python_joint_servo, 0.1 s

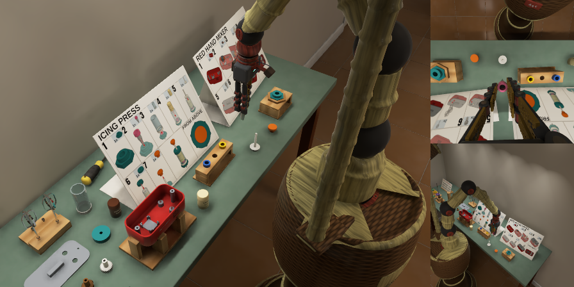R joints 5 5 32 110 2 33 -26, 480 -35 1033, 0 2 -100, -32 95 1, 23. Torso joints 327. Base. Camera -315 750 1960, 54 -45 -71, -63 -77 1
arm.servo_j([0.091, 0.081, 0.562, 1.918, 0.031, 0.576, -0.448])
arm.gripper.move(0.023)
torso.move(0.327)
base.move(0.000, 0.000, 0.000)

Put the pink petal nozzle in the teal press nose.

arm.servo_j([0.216, 0.127, 0.548, 1.858, 0.008, 0.601, -0.553])
arm.gripper.move(0.018)
